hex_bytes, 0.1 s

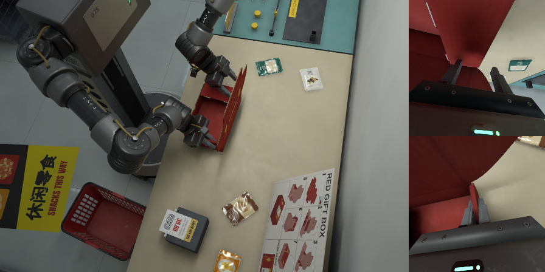R -82 1238 503, 55 82 -19, -34 0 -94, 9. L -2 1186 715, 54 82 -19, 33 0 94, 66. Base. Camera 1288, -8 91 40, 100 9 0

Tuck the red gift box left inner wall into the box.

800800800800800800F608337E084E7D17F48216CD800800800
